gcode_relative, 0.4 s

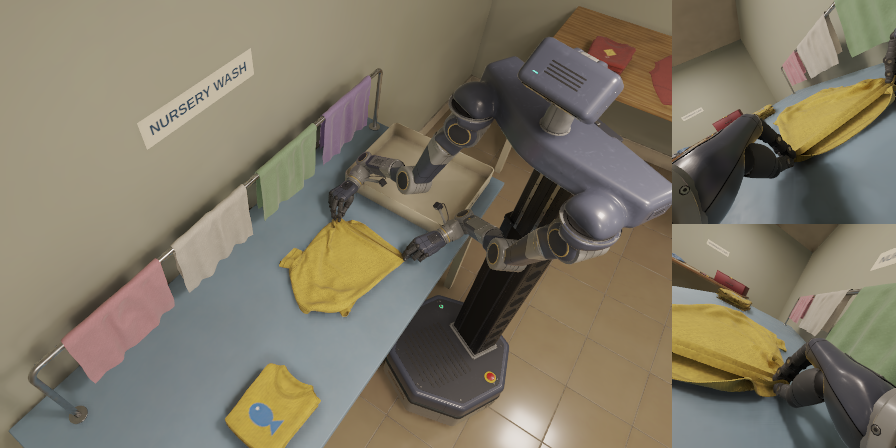R 340 -443 825, 46 37 -81, 79 24 56, 0, tips 15 37 125, 23 48 125, 6 48 126, -10 43 56, -22 42 51. L 202 -189 827, 58 -10 -81, -81 -15 -56, 0, tips 15 -41 125, 24 -47 125, 8 -51 126, -10 -43 56, -22 -42 51. Base. Camera 869 534 2218, -29 -54 -79, -90 44 3

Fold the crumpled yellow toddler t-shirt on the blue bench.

T1 G91 G1 X1.4 Y-1.3 Z-1.2 A-0.4 B0.2 C-0.4 S0.0
T2 G91 G1 X1.6 Y-1.4 Z-0.8
